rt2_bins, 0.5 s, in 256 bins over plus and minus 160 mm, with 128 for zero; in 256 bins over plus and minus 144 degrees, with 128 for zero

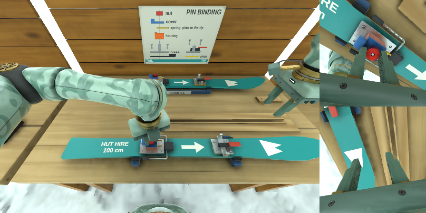R 424 -388 196, 0 0 -100, 100 -1 0, 46. L 347 29 109, -1 0 -100, 39 -92 0, 23. Base. Head 0 49. Camera 154 -1 505, 66 0 -75, 0 -100 0

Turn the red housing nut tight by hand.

0 128 128 128 128 128 128 148 128 128 128 128 128 71 212 128 128 128 128 128
